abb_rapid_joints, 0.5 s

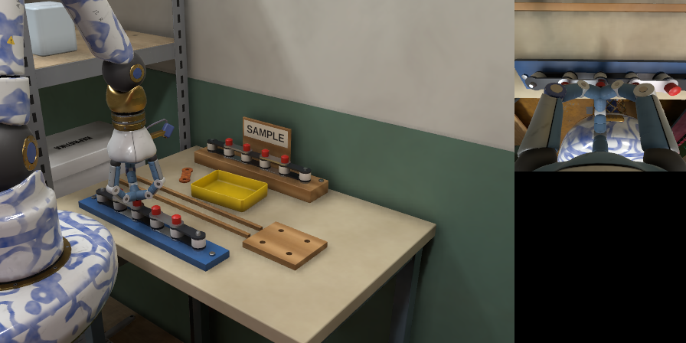R joints -37 13 -26 141 13 27 121, 339 67 58, 1 1 -100, -50 -87 -1, 0, tips 0 -6 131, 5 4 131, -6 4 131. Torso joints 517. Base. Camera -257 -718 536, 71 58 -40, 63 -77 0
MoveAbsJ [-37.4,13.0,-25.6,140.9,12.9,27.4,120.8], vmax, fine, tool0;
g_MoveTo 0.0;
Set_thumb [0.0,-6.4,130.9];
Set_index [5.4,3.7,130.9];
Set_middle [-6.5,3.7,131.1];
Set_torso [517.5];
Set_base [0.0,0.0,0.0];

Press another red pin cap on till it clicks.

MoveAbsJ [-36.5,14.6,-24.8,141.1,14.8,26.0,119.0], vmax, fine, tool0;
g_MoveTo 13.5;
Set_thumb [0.0,10.1,119.1];
Set_index [-16.0,-9.5,111.1];
Set_middle [14.7,-8.4,112.2];
Set_torso [515.5];
Set_base [0.1,0.1,0.0];
